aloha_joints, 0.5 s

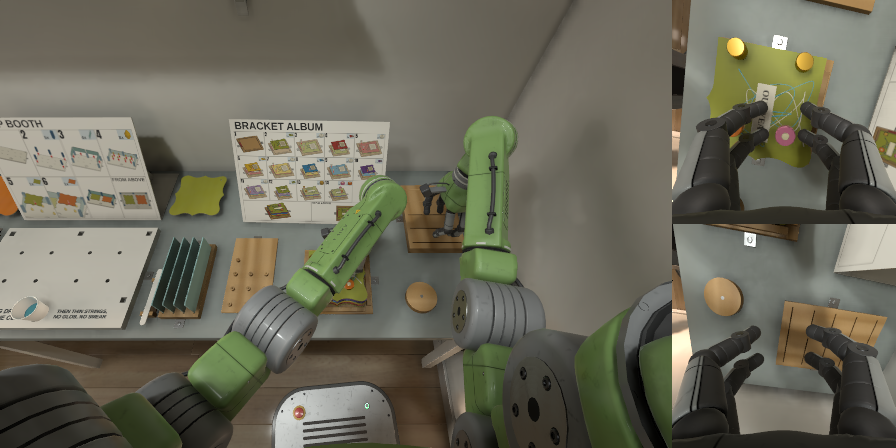R joints 16 -15 89 32 57 -138 32, 494 -296 160, -1 9 -100, 100 9 0, 50, tips 19 -33 147, 18 33 147, -18 33 147, -18 -33 147. L joints -41 10 51 34 39 -137 -85, 454 -53 72, -3 31 -95, 100 8 0, 36, tips 18 26 147, 18 -26 146, -18 -26 147, -18 25 146. Torso joints 752. Base. Head -5 57. Camera 103 -8 785, 54 -5 -84, -9 -100 0
[-0.712, 0.169, 0.896, 0.590, 0.678, -2.395, -1.483, 0.28, 0.018, 0.026, 0.147, 0.018, -0.026, 0.146, -0.018, -0.026, 0.147, -0.018, 0.025, 0.146, 0.281, -0.267, 1.551, 0.566, 0.998, -2.401, 0.566, 0.40, 0.019, -0.033, 0.147, 0.018, 0.033, 0.147, -0.018, 0.033, 0.147, -0.018, -0.033, 0.147, 0.752, 0.000, 0.000, 0.000, -0.088, 0.994]

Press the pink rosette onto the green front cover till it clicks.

[-0.663, -0.056, 1.154, 0.711, 0.847, -2.581, -1.471, 0.50, 0.018, 0.041, 0.147, 0.018, -0.041, 0.146, -0.018, -0.041, 0.147, -0.018, 0.041, 0.146, 0.280, -0.271, 1.557, 0.566, 1.000, -2.404, 0.569, 0.39, 0.019, -0.033, 0.147, 0.018, 0.033, 0.147, -0.018, 0.033, 0.147, -0.018, -0.033, 0.147, 0.751, 0.000, 0.000, 0.000, -0.088, 0.994]
